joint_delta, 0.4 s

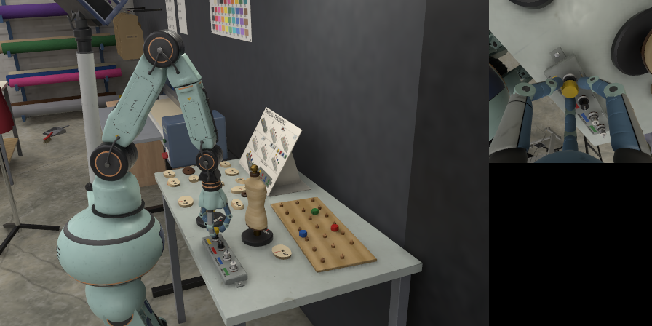R joints 24 21 144 8 12 28, 266 -120 61, 0 0 -100, 50 -87 0, 28, tips 0 -22 147, 19 11 146, -20 11 146. Torso joints 321. Base. Camera -75 -1383 782, 32 88 -35, 93 -35 -5

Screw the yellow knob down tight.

R499500500495499043502t500499500i501501500m499501500 B500500500
